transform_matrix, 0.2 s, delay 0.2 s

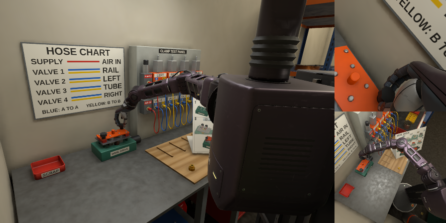R 478 -584 124, -1 0 -100, 87 -50 -1, 24, tips 13 21 104, 20 58 105, 5 58 105, -8 33 50, -17 33 45. Base. Camera 203 325 497, 4 -95 -30, -100 -5 4
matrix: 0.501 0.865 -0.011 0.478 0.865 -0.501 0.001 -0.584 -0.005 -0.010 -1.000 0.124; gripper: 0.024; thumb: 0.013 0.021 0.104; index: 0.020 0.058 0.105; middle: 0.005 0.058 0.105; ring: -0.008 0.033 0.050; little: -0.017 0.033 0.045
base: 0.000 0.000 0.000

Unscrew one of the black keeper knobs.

matrix: 0.407 0.913 -0.002 0.478 0.913 -0.407 -0.001 -0.584 -0.001 -0.002 -1.000 0.124; gripper: 0.009; thumb: 0.014 0.034 0.101; index: 0.019 0.050 0.104; middle: 0.005 0.052 0.102; ring: -0.009 0.034 0.048; little: -0.017 0.034 0.044
